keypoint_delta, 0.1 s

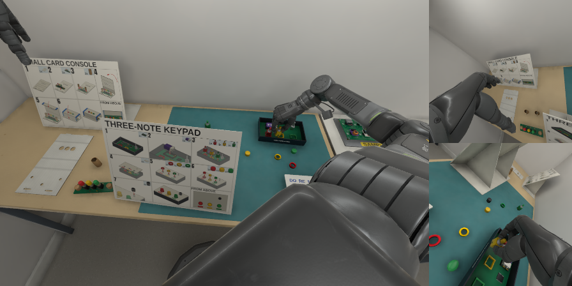R 269 567 499, -1 100 0, -100 -1 -3, 6, tips 15 32 124, 16 60 125, 6 45 63, -10 42 56, -22 41 51. L -400 177 387, 0 100 0, 57 0 -82, 96, tips 15 12 123, 21 -106 124, 4 -106 125, -13 -107 122, -28 -104 102. Base. Head -35 52. Camera 644, 0 79 61, 100 0 0

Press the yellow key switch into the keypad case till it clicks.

R524511519495499496507499502t504530487i506472487m500500500r500500500l500500500 L500500500 B500500500
